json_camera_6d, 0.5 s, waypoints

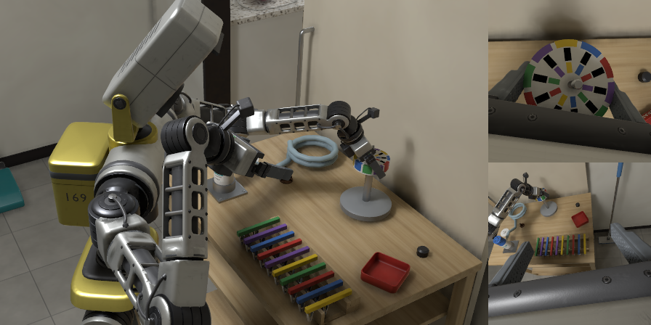R 36 -9 1258, 62 15 77, 64 47 -61, 110. L 363 2 1949, 54 61 58, 26 54 -80, 100. Base. Camera 1236, 1 -83 -55
{"right": {"position": [0.036, -0.009, 1.258], "rotation": [0.457, -0.868, -0.197, 0.635, 0.473, -0.611], "gripper": 0.110}, "left": {"position": [0.363, 0.002, 1.949], "rotation": [0.803, -0.581, -0.132, 0.257, 0.538, -0.803], "gripper": 0.100}, "base": [0.000, 0.000, 0.000]}

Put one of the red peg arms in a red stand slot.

{"right": {"position": [0.033, -0.008, 1.256], "rotation": [0.455, -0.868, -0.198, 0.635, 0.472, -0.611], "gripper": 0.110}, "left": {"position": [0.358, -0.009, 1.937], "rotation": [0.796, -0.589, -0.138, 0.258, 0.536, -0.804], "gripper": 0.089}, "base": [0.000, 0.000, 0.000]}
